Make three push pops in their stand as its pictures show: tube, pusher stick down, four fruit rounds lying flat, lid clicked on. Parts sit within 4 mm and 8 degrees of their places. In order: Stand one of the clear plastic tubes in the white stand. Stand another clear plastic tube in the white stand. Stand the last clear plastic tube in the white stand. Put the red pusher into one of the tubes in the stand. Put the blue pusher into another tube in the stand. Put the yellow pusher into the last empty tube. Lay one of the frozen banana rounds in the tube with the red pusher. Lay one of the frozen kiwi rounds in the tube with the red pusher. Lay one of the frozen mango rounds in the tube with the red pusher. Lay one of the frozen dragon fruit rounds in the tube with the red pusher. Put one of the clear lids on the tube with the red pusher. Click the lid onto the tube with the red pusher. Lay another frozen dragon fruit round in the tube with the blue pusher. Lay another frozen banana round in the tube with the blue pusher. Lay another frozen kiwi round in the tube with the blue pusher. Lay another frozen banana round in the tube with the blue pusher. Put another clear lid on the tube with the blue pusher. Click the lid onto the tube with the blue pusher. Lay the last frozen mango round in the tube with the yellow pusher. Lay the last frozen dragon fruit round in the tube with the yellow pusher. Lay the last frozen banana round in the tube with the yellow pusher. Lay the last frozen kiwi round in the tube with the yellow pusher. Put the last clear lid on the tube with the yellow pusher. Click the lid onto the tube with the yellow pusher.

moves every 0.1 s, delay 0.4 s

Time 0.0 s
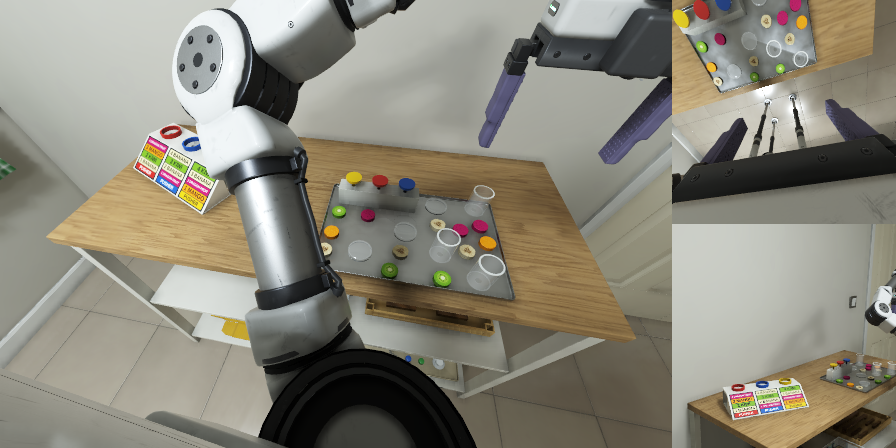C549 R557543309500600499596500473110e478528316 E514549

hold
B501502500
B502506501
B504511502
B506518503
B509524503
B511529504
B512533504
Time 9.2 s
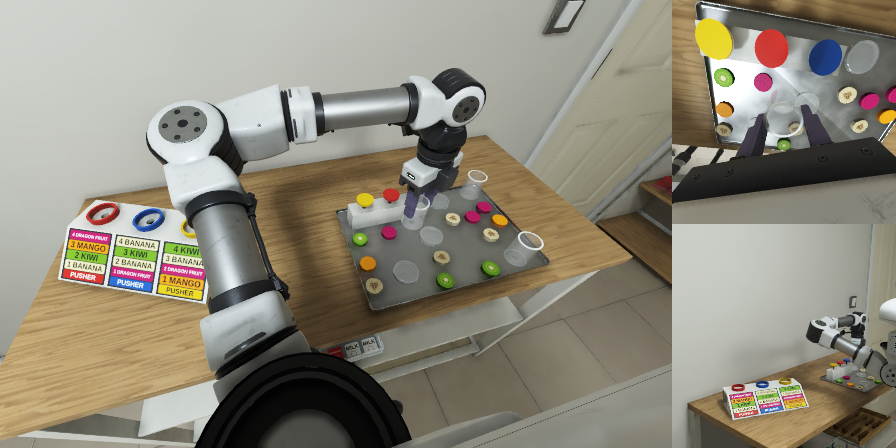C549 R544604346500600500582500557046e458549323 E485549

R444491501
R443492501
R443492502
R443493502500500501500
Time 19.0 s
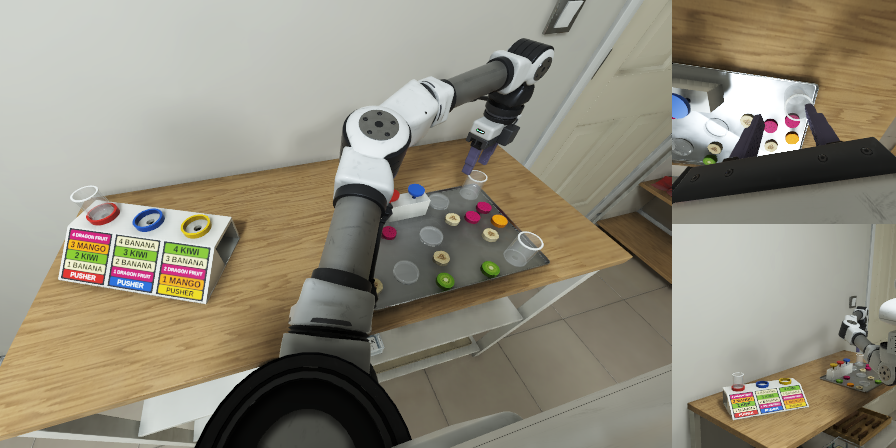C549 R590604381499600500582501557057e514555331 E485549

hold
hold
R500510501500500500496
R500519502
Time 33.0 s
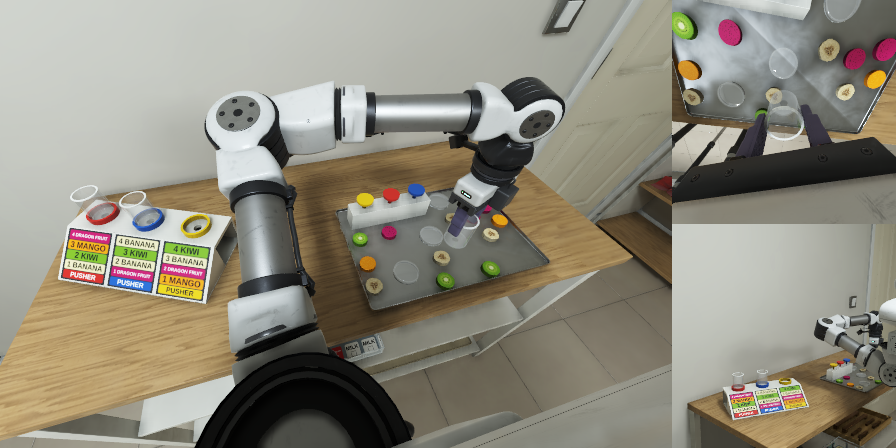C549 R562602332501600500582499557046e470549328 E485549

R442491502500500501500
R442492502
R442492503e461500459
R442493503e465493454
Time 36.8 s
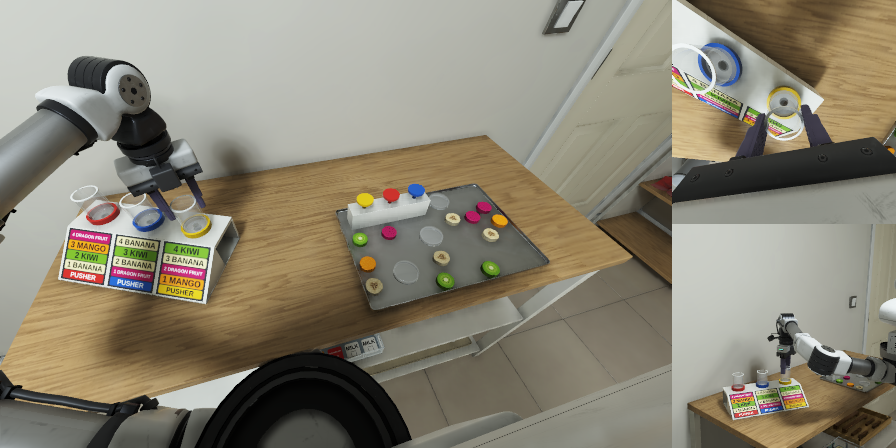C549 R429597342500600500582500557046e408556255 E485549

hold
hold
hold
R500490500
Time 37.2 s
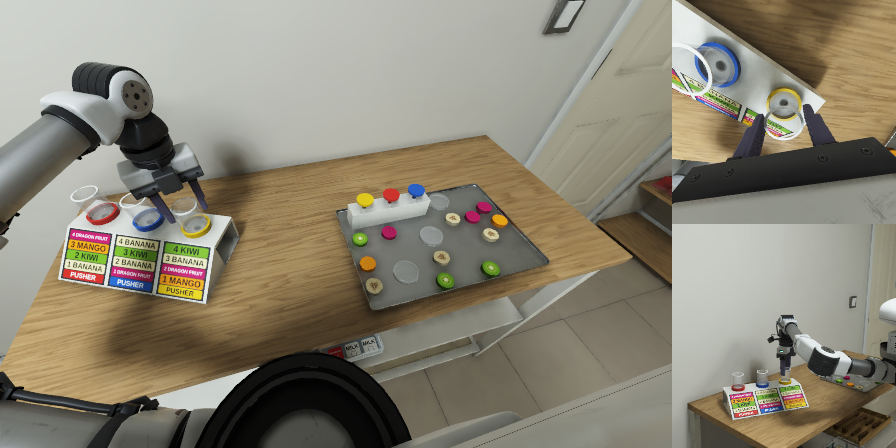C549 R429599342500600500582500557057e408557255 E485549

R501479500500500500496
R502465501
R507458501
R522461505500499500500
R538472509500498500497
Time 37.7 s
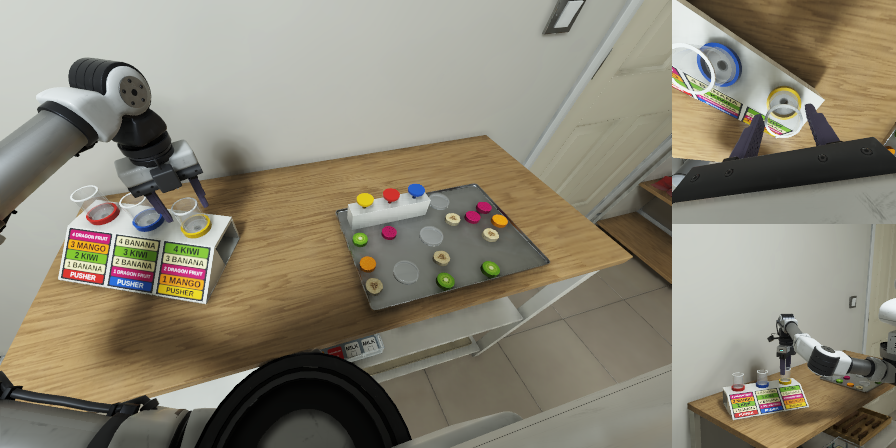C549 R429596342500600500582499557057e408557255 E485549

R548483511499497500500
R552491512499497500500
R553497512500497500500e512485525
R553501512e513486525
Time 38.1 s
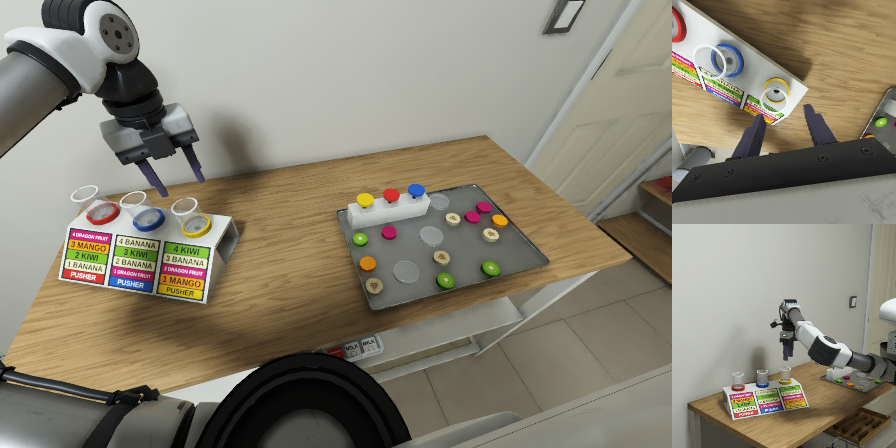C549 R436581343500600500582499558050e411549258 E485549

R553503512500497500500
R553505512500497499500
R553507513501497499500e514500535
R552508512501497499500e514508539
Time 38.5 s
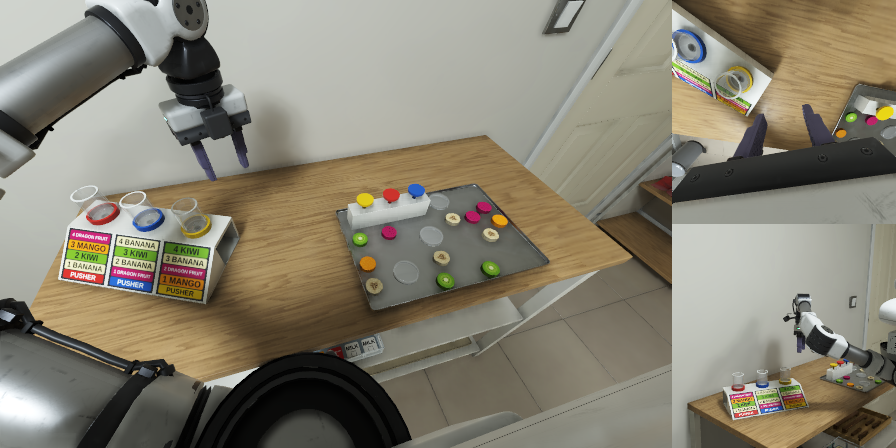C549 R454577347500600500579500561050e416542268 E485549

R552510512500497500500
R552511512500497500500
R552512512e523505538
R551513511500498499500e523513540
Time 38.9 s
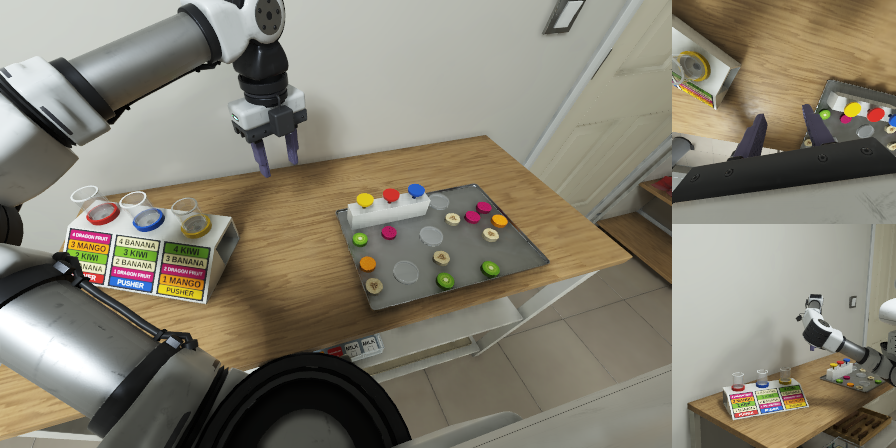C549 R477579351500600500577500564050e422539281 E485549

R550516512500497499500e526511537
R550518512501496499500
R549520511501497500500
R547522511500497500500
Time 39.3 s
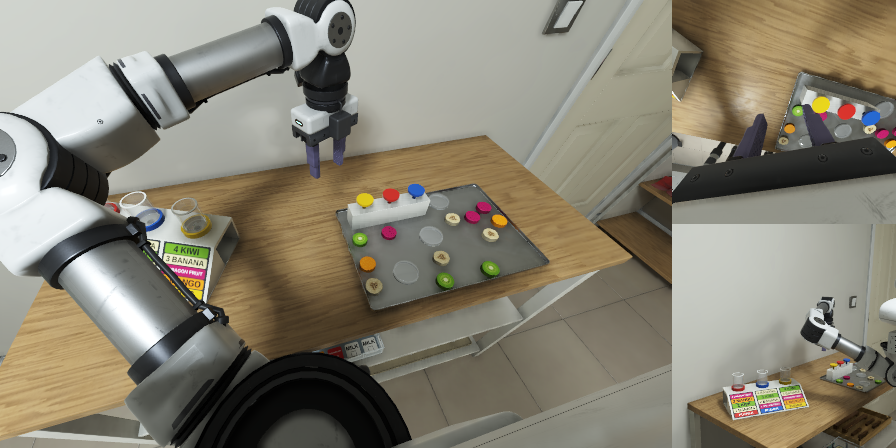C549 R501584356499600500574501567050e431540297 E485549

R542527510
R536529509501498499500
R523526505
R511521503
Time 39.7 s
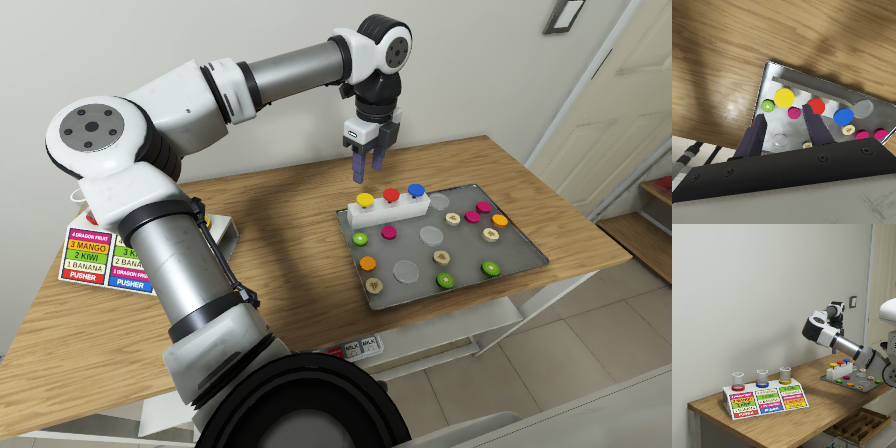C549 R522592360499600500571501571050e443543311 E485549

R503512501
R501504500500500500500
hold
hold
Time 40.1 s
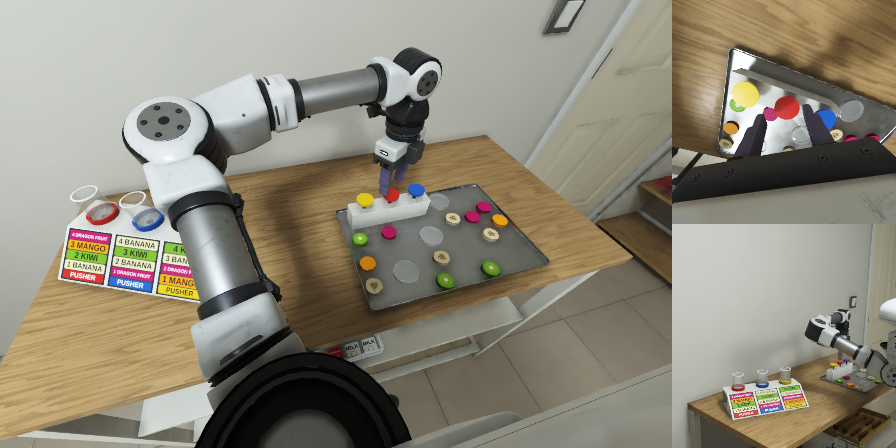C549 R535603362500600500569500573050e454547320 E485549

hold
hold
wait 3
R500504500500500500496
R500509500
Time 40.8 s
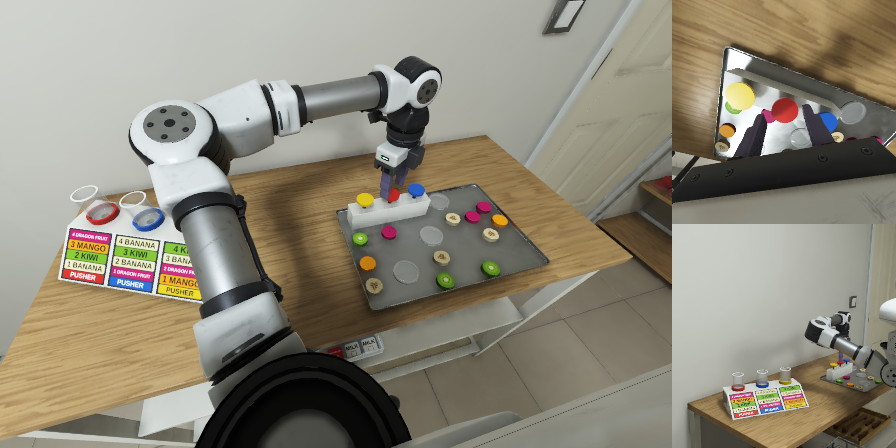C549 R536605363500600500569500573050e454548321 E485549

R501511501
R501509501500500500496
R500505500500500500496
R500502500500500500496
R500500500500500500496
R500500500500500500496
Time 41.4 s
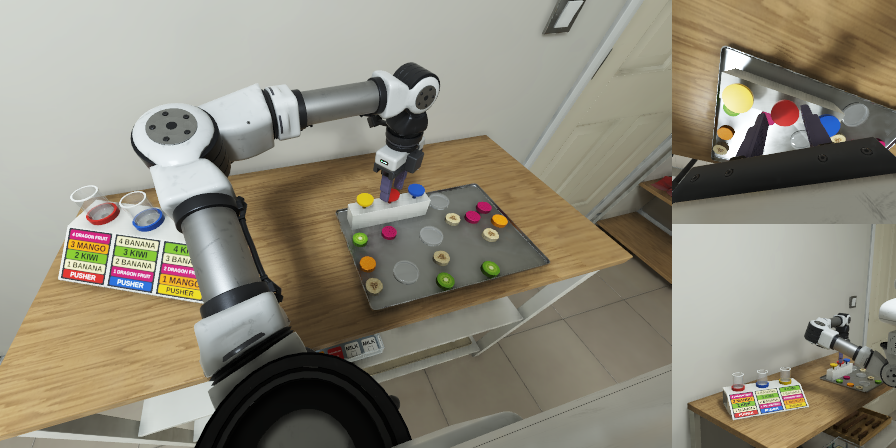C549 R536608363500600500569500572046e454550321 E485549

hold
hold
R500489500500500500496
R500476500
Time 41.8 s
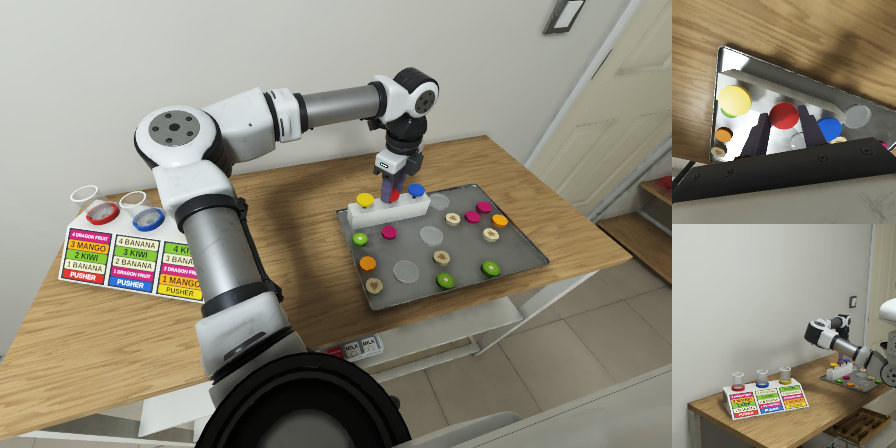C549 R536609363500600500569500572039e454550322 E485549

R500461500
R499452499
R492448499
R482450498
R467459496
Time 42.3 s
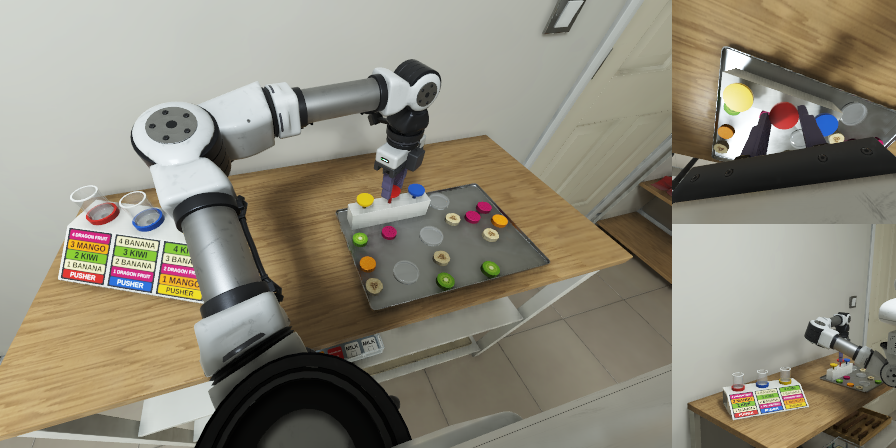C549 R536605363500600500569500573038e455548321 E485549

R455469495
R448477495
R446481495
R444485495
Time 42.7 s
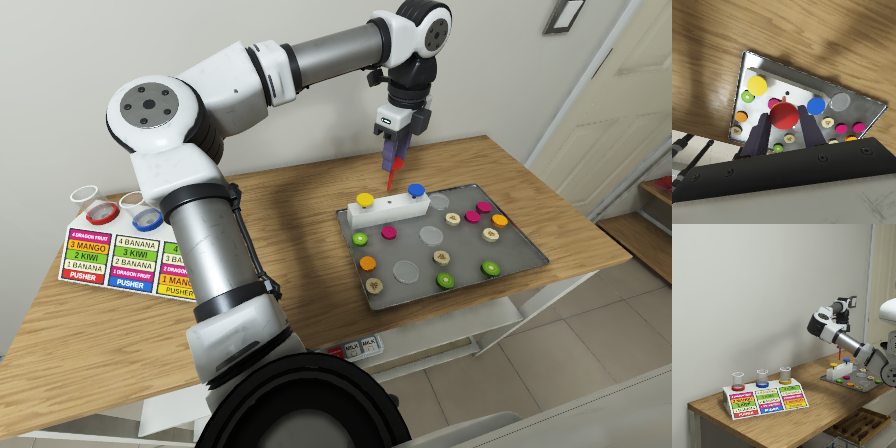C549 R532584363500600500569500572038e455540317 E485549

R444488495
R444489495
R443490495e476502472
R443492494e478502471
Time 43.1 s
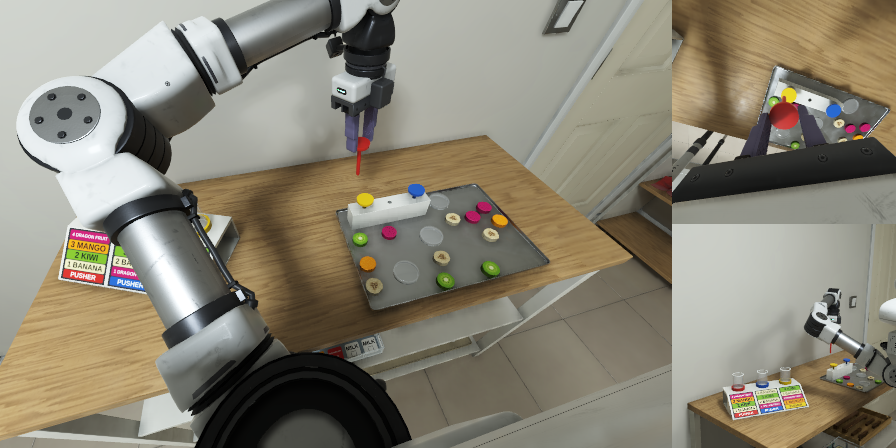C549 R512573361500600500569500572038e442537307 E485549

R443493494
R443494495
R443495495
R443496494
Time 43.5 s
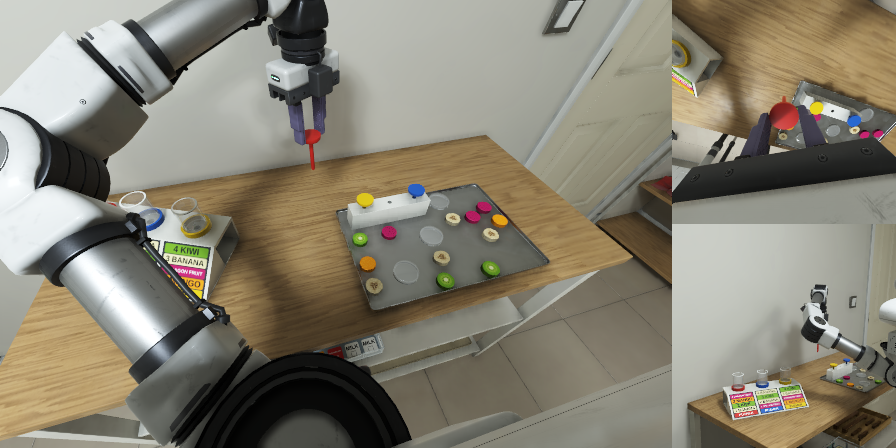C549 R488568360500600500569500572038e431539295 E485549

R443496495
R443497495e492497478
R443498495e495491477
R443498494e495494481
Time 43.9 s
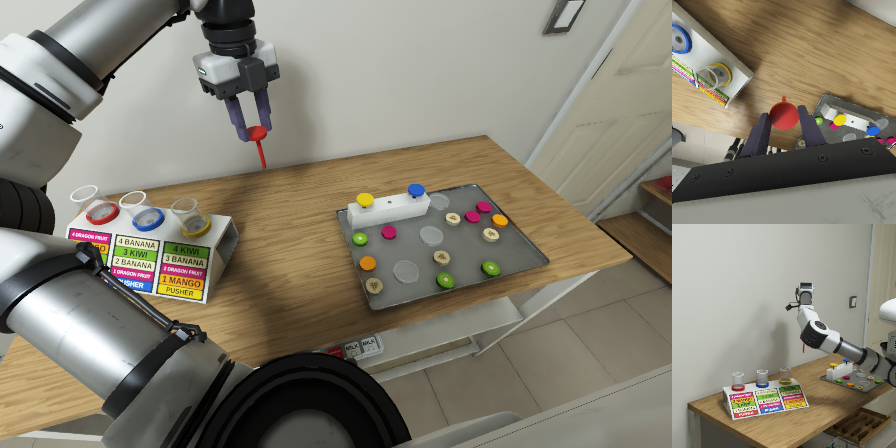C549 R464566358501600500569500572038e423541285 E485549

R443499494
R442501495
R442501495
R443502495
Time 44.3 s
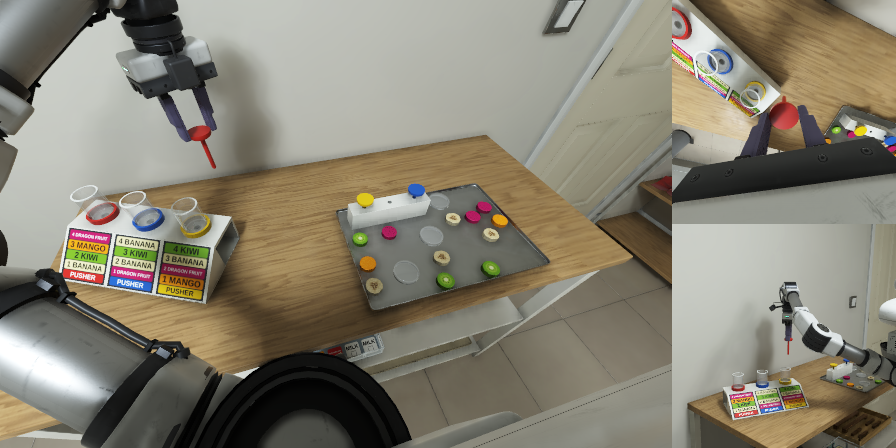C549 R443564357501600500569500572038e418541276 E485549

R443503494
R443505495
R444507495
R446510496
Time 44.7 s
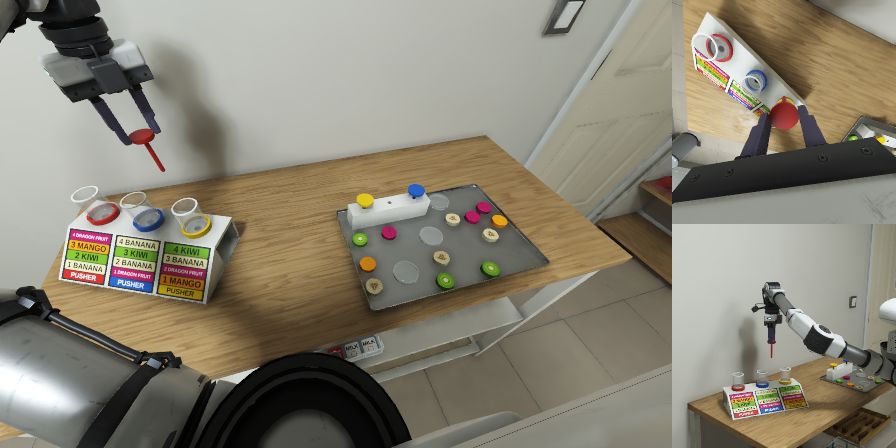C549 R419565355501600500569499572038e416543272 E485549

R451513496
R464515498
R478515499
R491509500
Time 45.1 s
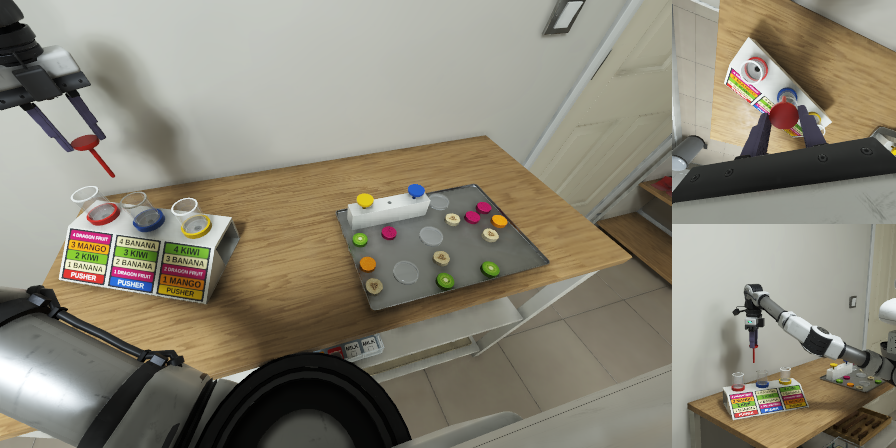C549 R392567353501600500569499572038e416544274 E485549

hold
hold
hold
R500500501
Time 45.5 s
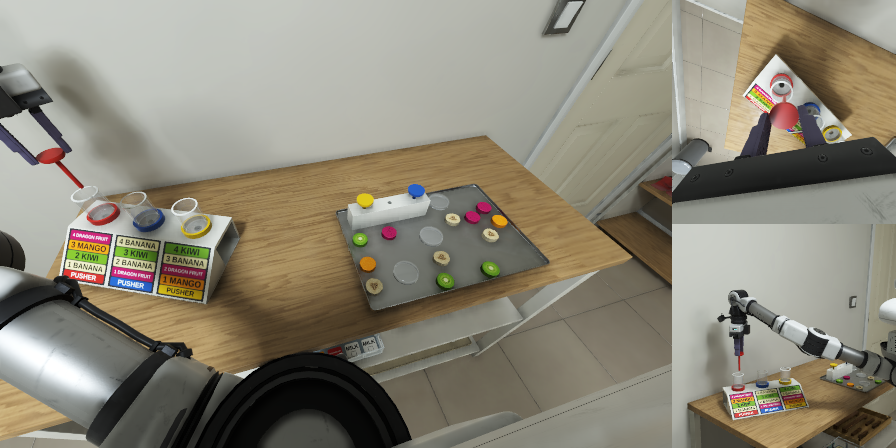C549 R376572352501600500569500572038e417547279 E485549

R500505500
R500512500
R499522500
R500531500
R500534500
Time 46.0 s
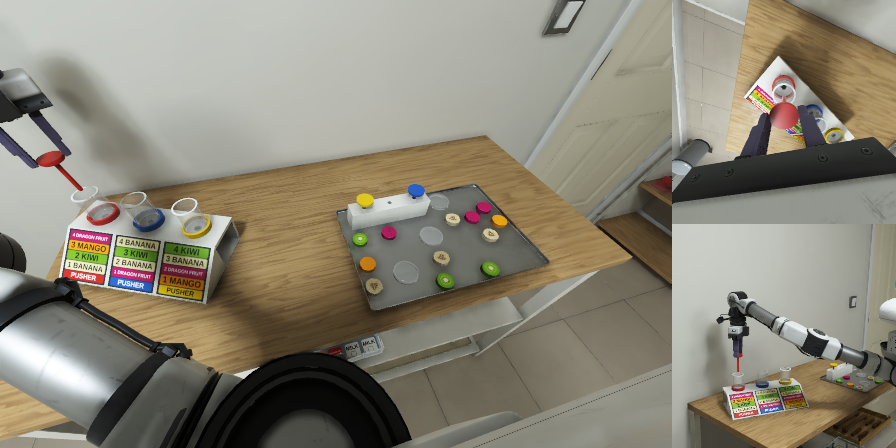C549 R375573352500600500569500572038e417547278 E485549

R500529500
R500522500
R500518500
R500512500500500500512
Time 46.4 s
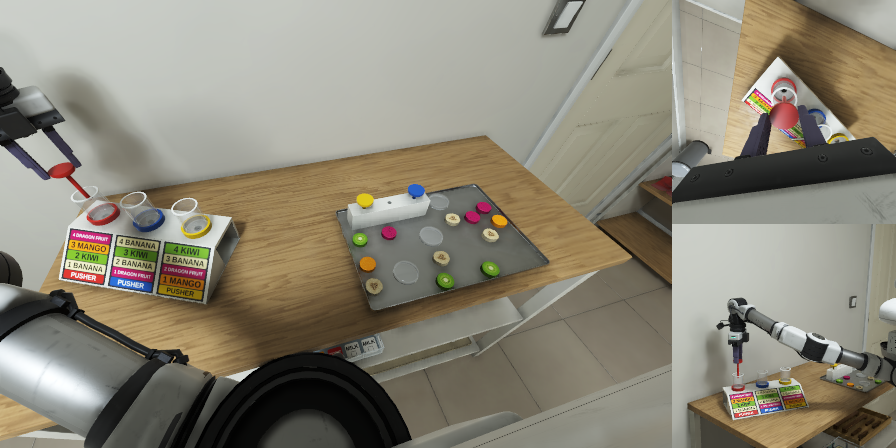C549 R375582352500600500569500572038e414552275 E485549

R499506500
hold
hold
hold
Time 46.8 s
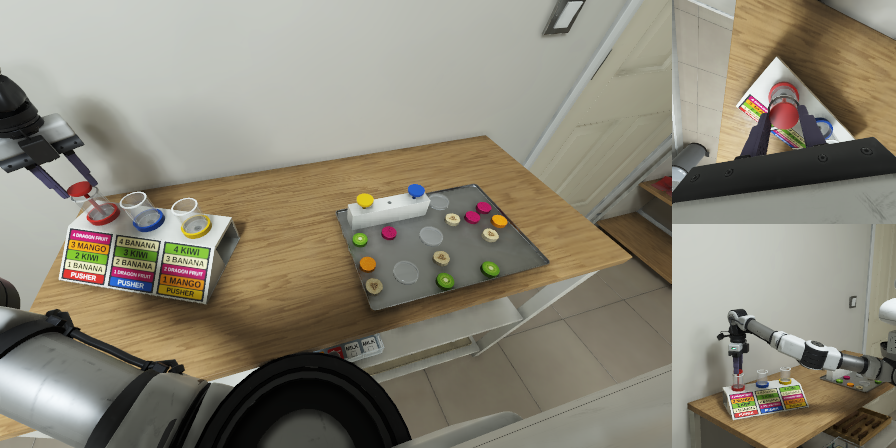C549 R376592352500600500569500572038e411557272 E485549

hold
R505496505
R510495511
R513505515
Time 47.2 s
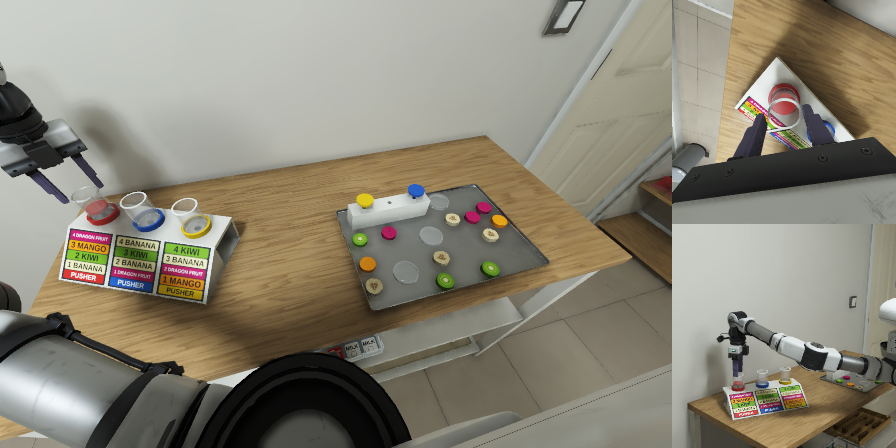C549 R375594352500600500569500572050e411558272 E485549

R512518514
R507524508
R503522503
R500516500
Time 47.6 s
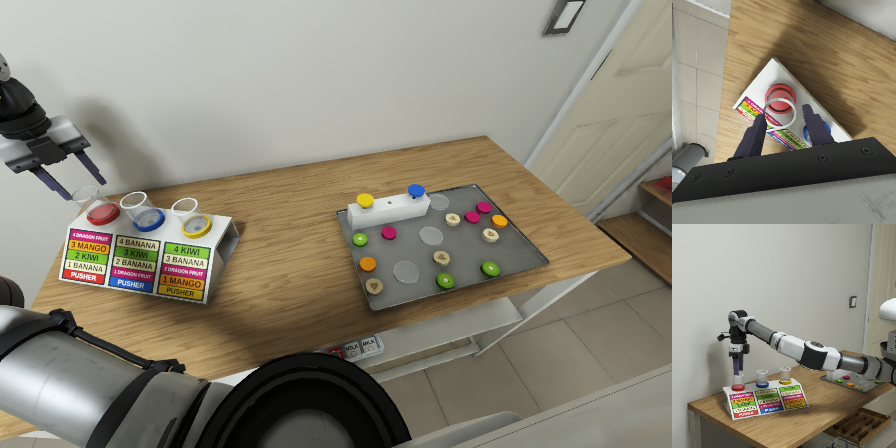C549 R377592354500600500569500572050e412557273 E485549

R500511500
R500506500
hold
hold
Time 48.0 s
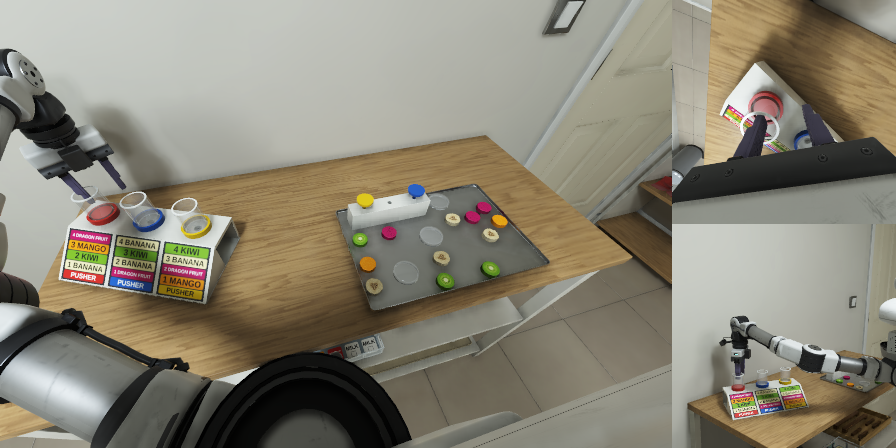C549 R381601358500600500569500572050e411561274 E485549

hold
R500489500
R500476500
R501460500
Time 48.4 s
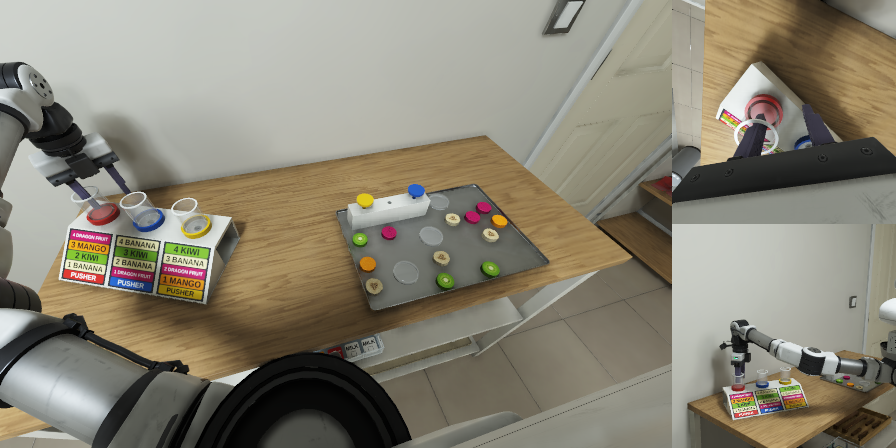C549 R381604358500600500569500572050e411563274 E485549

R505453500
R523460502
R542474504
R554486504e500488489
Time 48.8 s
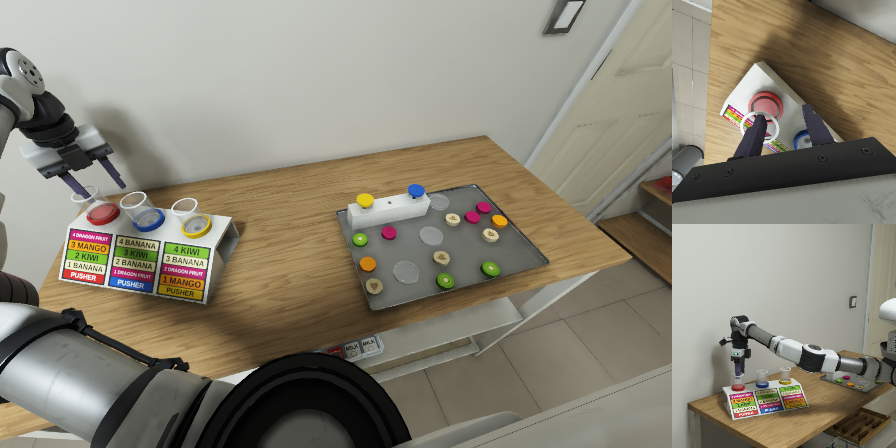C549 R381599358500600500569500572050e411561275 E485549

R558494504e502484488
R559499504e502488492
R559501505
R559502505
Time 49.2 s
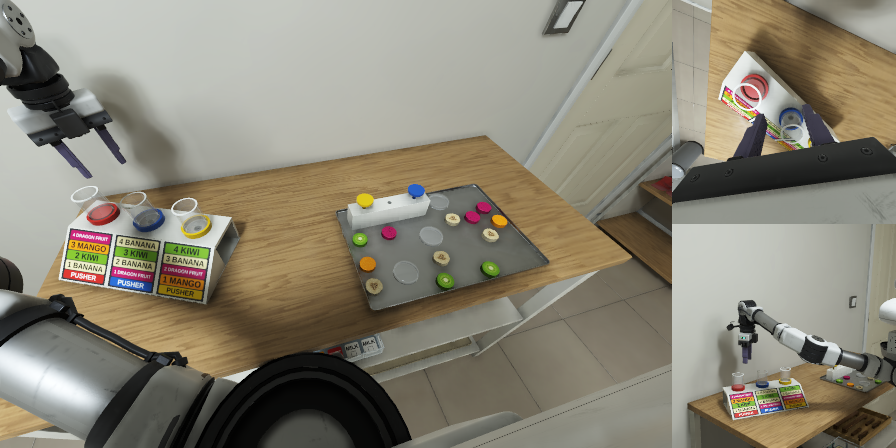C549 R392583359500600500569500572050e414553275 E485549

R559503505
R559503505
R559503505
R559504505
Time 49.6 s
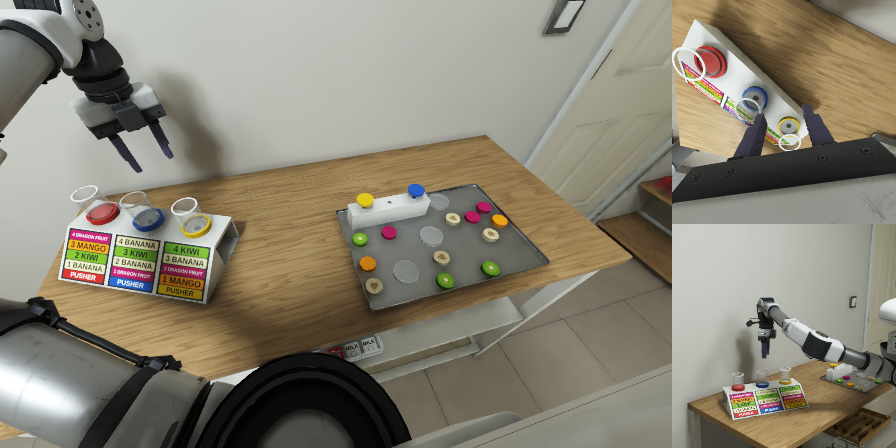C549 R417581360500600500569500572050e414548272 E485549

R559505505
R558506505
R558506505e510502525
R558506505
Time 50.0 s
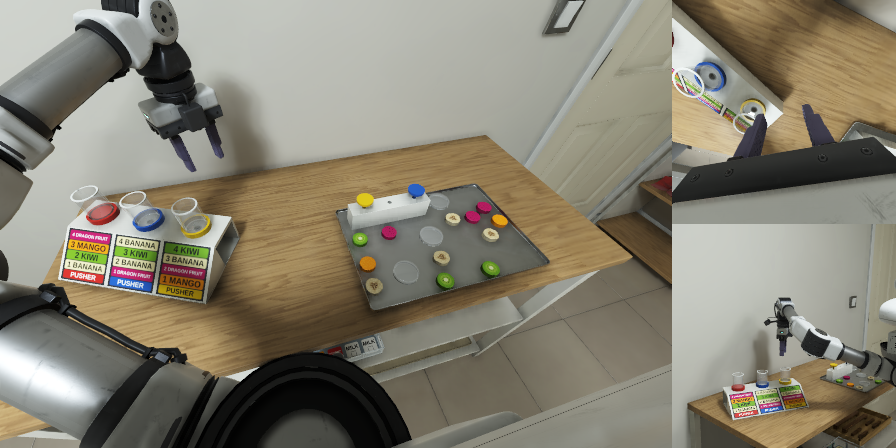C549 R441583361500600500569500573050e416546275 E485549

R558507504
R557507504
R558507505
R558508505
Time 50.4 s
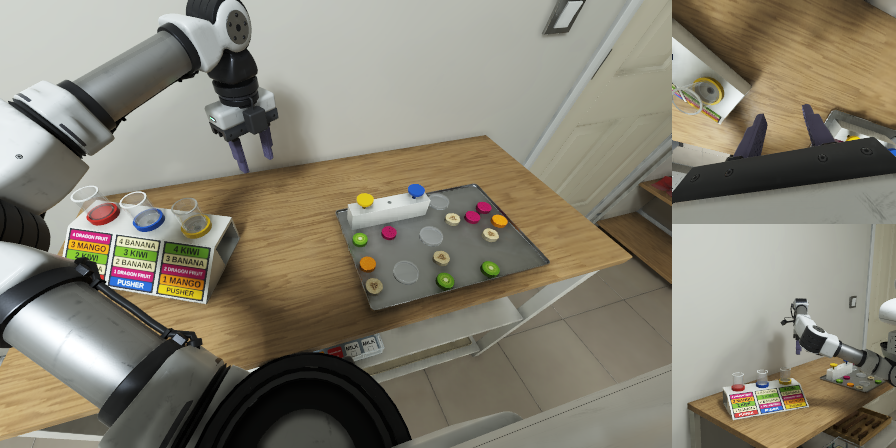C549 R463585362500600500569500573050e420545284 E485549

R558509505
R557509505
R557510505
R557511505
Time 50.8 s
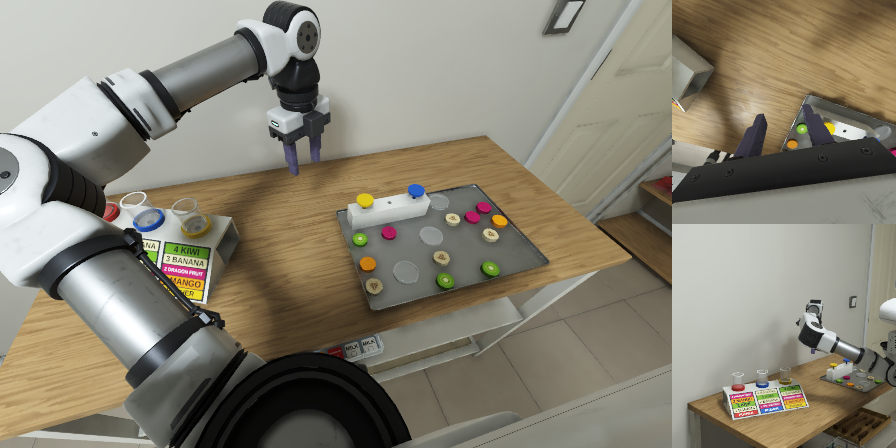C549 R490588363500600500569500573050e428544296 E485549

R557512504
R557512505e537508529
R556514505
R554517504
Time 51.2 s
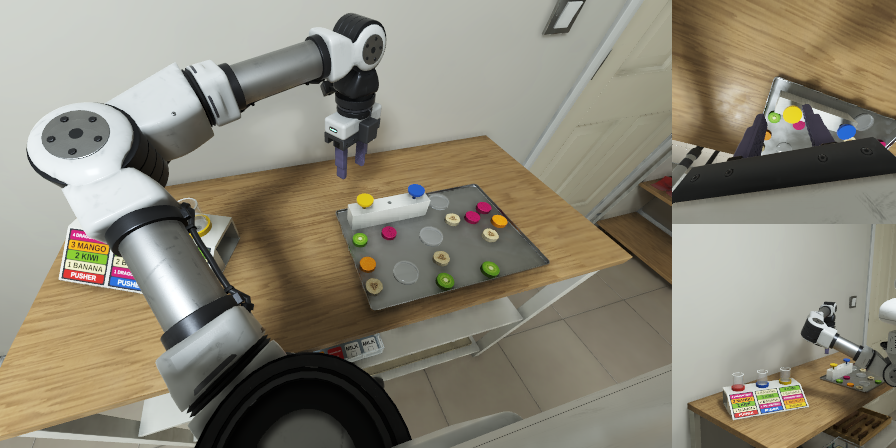C549 R514592365500600500569501572050e440543309 E485549

R549519504
R535519503
R521516502
R509510501
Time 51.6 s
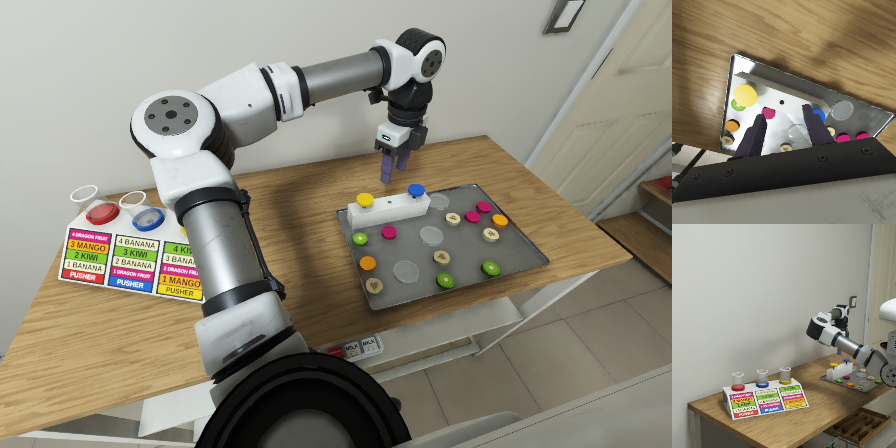C549 R538598366499600499569501573050e457545321 E485549

hold
hold
hold
R500504500500500499496
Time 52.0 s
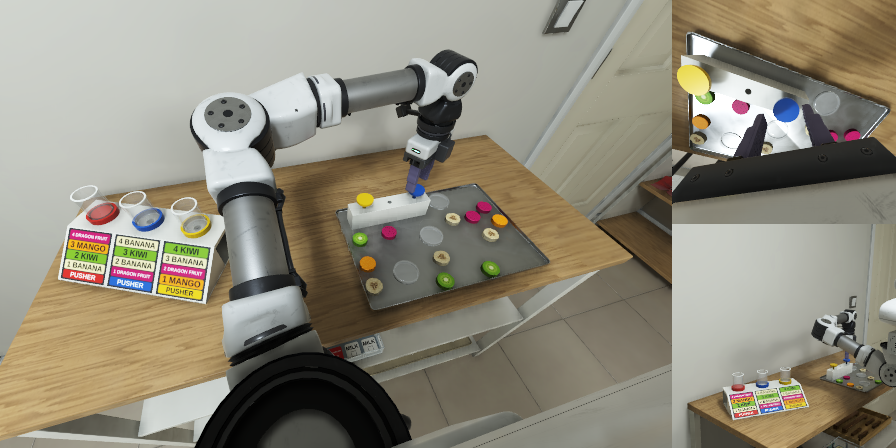C549 R551604366499600500569501573050e469549327 E485549

R500509500
R500511501
R500509501
R500506500500500500496
hold
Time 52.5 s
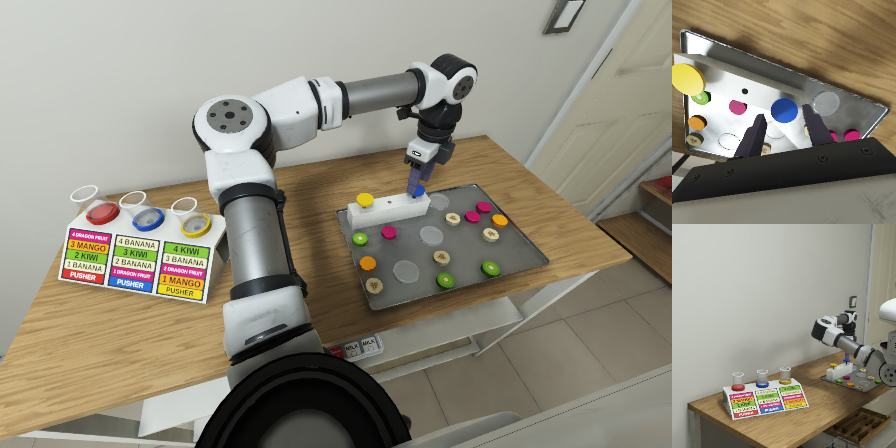C549 R552606366500600500569500572050e469550328 E485549

R500500500500500500496
hold
R500500500500500500496
R500500500
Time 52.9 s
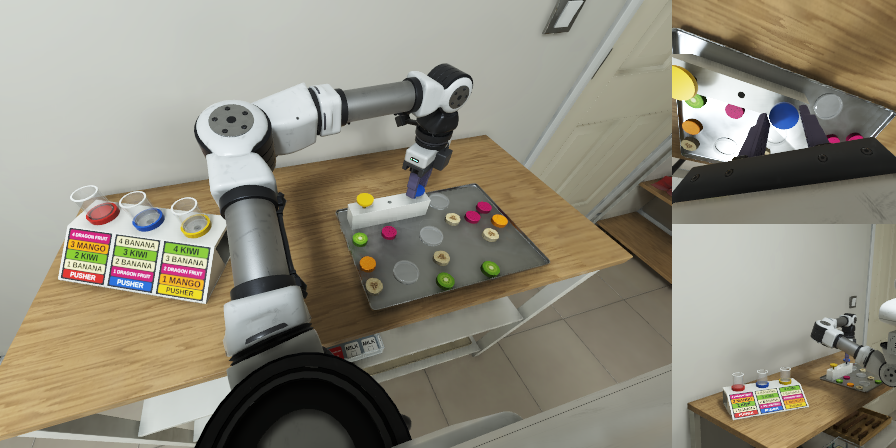C549 R552610367500600500569500573042e469552328 E485549

hold
hold
R500489500
R500476500
R500460499
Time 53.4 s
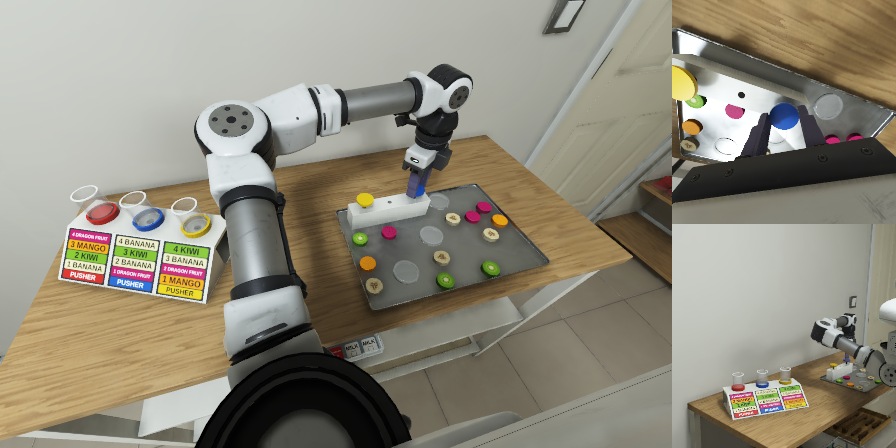C549 R552610367500600500569500573038e469552328 E485549

R499450499
R492446498
R482449496
R467459494
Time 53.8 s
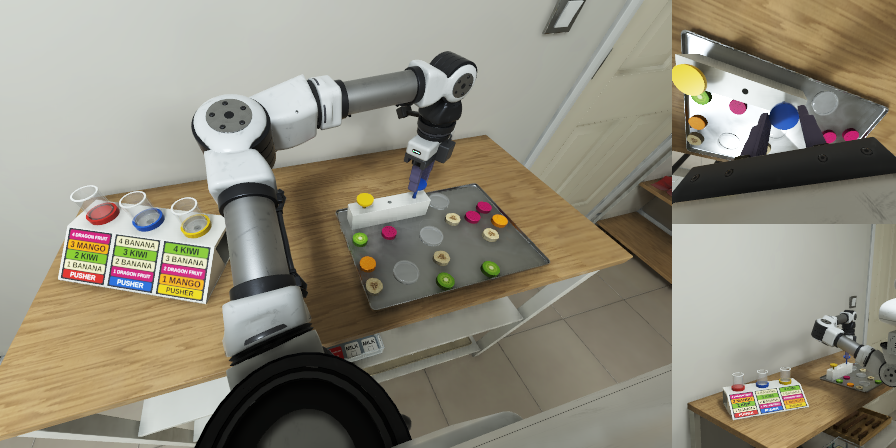C549 R551603367500600500569500573038e469550328 E485549

R455468493
R448476492
R446481491500500501500
R444485491
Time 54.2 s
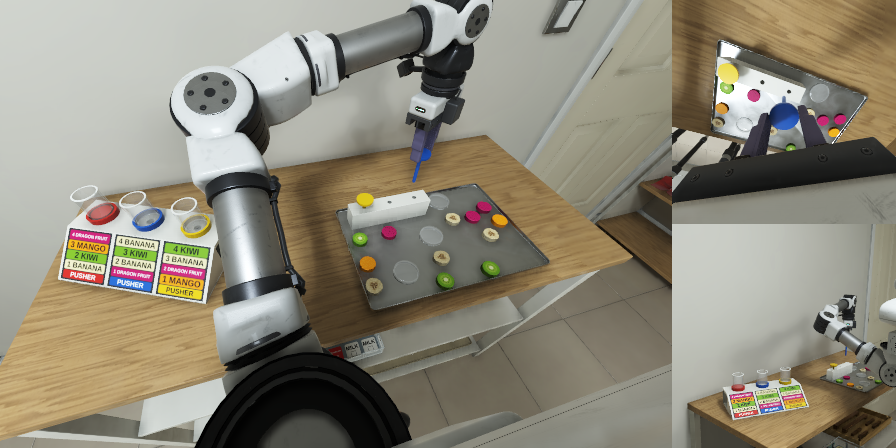C549 R546582366501600500569500572038e468540324 E485549

R443487491
R443489491
R443490491
R443492491
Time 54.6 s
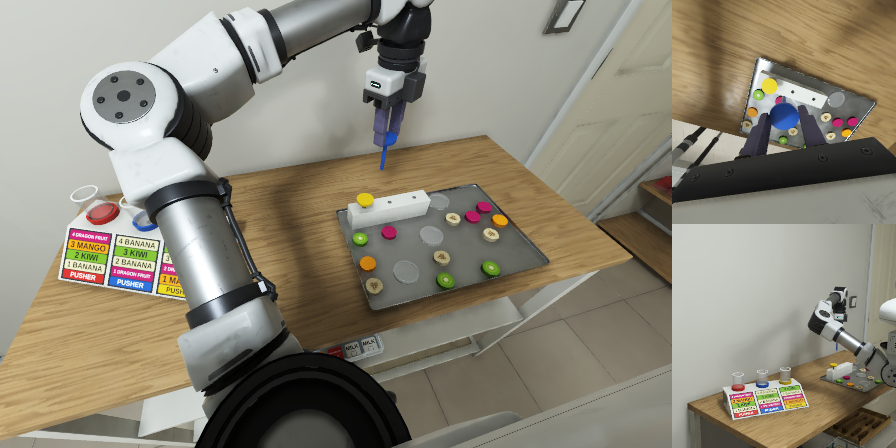C549 R525572363500600501569499572038e454537315 E485549

R443493490e472503470
R443494491e474504469
R443495491
R442496491
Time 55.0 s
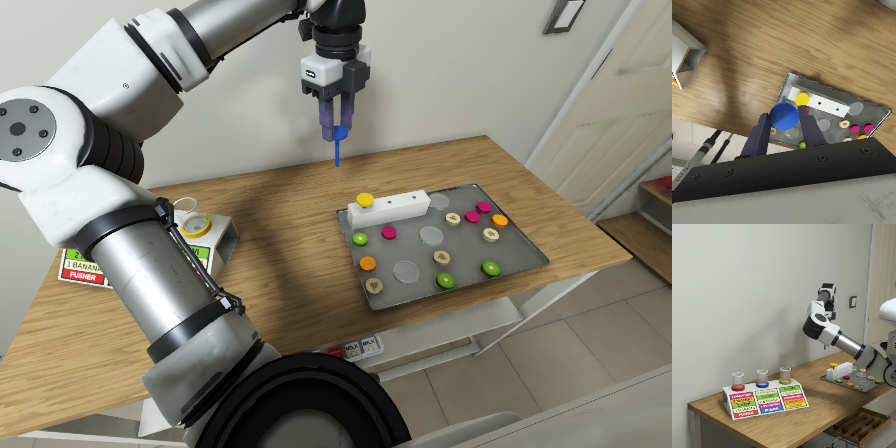C549 R501567360500600501569499573038e438538303 E485549

R442497491
R442498491e484500469
R443499490e488493467
R443499490e489497470
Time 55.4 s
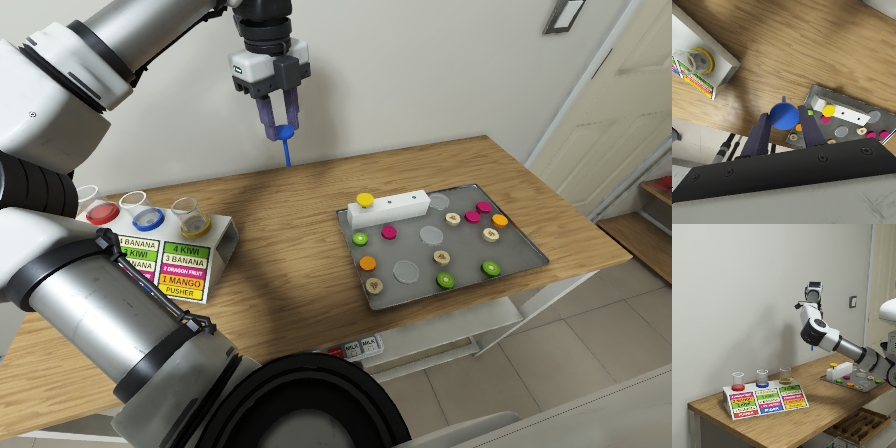C549 R477565357501600500569499572038e427540291 E485549

R442500491
R442502491
R442504491e496496478
R443505491e498493479
